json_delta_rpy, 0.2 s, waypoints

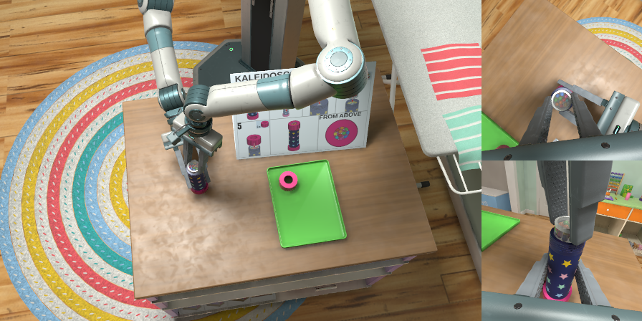R 648 364 75, 44 79 -42, 88 -48 0, 46. L 637 351 166, 24 3 -97, 13 -99 0, 36. Base. Camera 929 808 1395, -29 -28 -92, -67 74 -1

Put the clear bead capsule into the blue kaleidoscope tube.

{"right": {"position": {"x": 0.0, "y": -0.3, "z": -1.2}, "rotation": {"roll": 0.0, "pitch": 0.0, "yaw": 0.4}, "grip": 0.28}, "left": {"position": {"x": 0.0, "y": -0.2, "z": 0.2}, "rotation": {"roll": 0.0, "pitch": 0.9, "yaw": 0.0}, "grip": 0.56}}
